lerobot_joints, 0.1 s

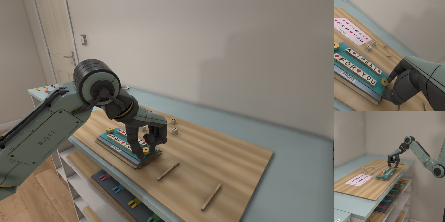R joints -30 5 122 15 -92 -19, 454 299 912, 0 0 -100, 58 82 0, 12, tips 20 36 149, 20 81 151, 8 53 90, -13 49 80. Torso joints 656. Base. Camera 558 -117 1220, -9 91 -40, 100 10 -1
{"j1.pos": -30.3, "j2.pos": 4.8, "j3.pos": 122.0, "j4.pos": 14.5, "j5.pos": -92.0, "j6.pos": -19.5, "grip.pos": 11, "thumb_x.pos": 20.0, "thumb_y.pos": 35.9, "thumb_z.pos": 148.7, "index_x.pos": 20.4, "index_y.pos": 81.5, "index_z.pos": 151.2, "middle_x.pos": 8.2, "middle_y.pos": 52.7, "middle_z.pos": 89.7, "ring_x.pos": -13.2, "ring_y.pos": 48.7, "ring_z.pos": 80.2, "t1.pos": 655.8, "forward.pos": 0.0, "left.pos": 0.0, "turn_left.pos": 0.0}

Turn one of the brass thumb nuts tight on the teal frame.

{"j1.pos": -29.9, "j2.pos": 4.8, "j3.pos": 122.0, "j4.pos": 14.6, "j5.pos": -92.3, "j6.pos": -19.8, "grip.pos": 8, "thumb_x.pos": 20.2, "thumb_y.pos": 36.3, "thumb_z.pos": 148.8, "index_x.pos": 20.4, "index_y.pos": 73.3, "index_z.pos": 149.1, "middle_x.pos": 8.2, "middle_y.pos": 52.6, "middle_z.pos": 89.7, "ring_x.pos": -13.2, "ring_y.pos": 48.7, "ring_z.pos": 80.3, "t1.pos": 655.7, "forward.pos": 0.0, "left.pos": 0.0, "turn_left.pos": 0.0}
